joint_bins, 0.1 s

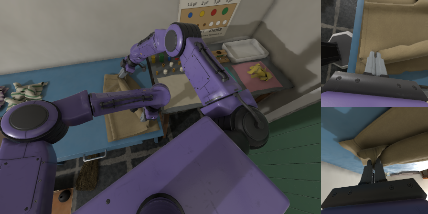R joints 107 11 15 60 49 -44 -94, 691 -140 860, 32 59 -74, -92 39 -9, 9. L joints 97 -16 72 87 -48 -115 27, 341 -98 875, 16 38 -91, 92 -39 0, 4. Torso joints 736. Base. Head -35 62. Camera 103 -37 1433, 38 -27 -88, -57 -82 0

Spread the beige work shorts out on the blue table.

128 128 128 128 128 128 128 12 128 128 128 128 128 128 128 4 128 128 128 128 128 128
